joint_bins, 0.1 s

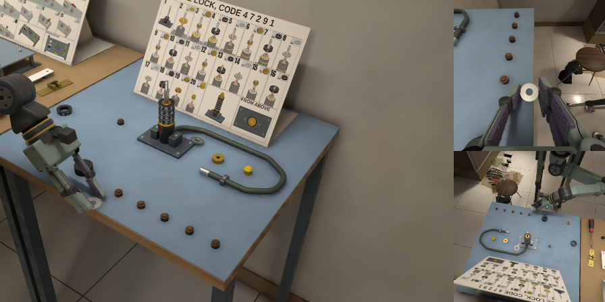R joints -80 84 77 140 65 65 31, 540 -100 19, 5 -67 -74, -100 -4 -3, 33. Torso joints 577. Base. Camera 80 -643 679, 70 37 -61, 52 -85 8

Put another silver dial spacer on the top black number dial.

131 130 123 125 124 130 127 67 128 128 128 128
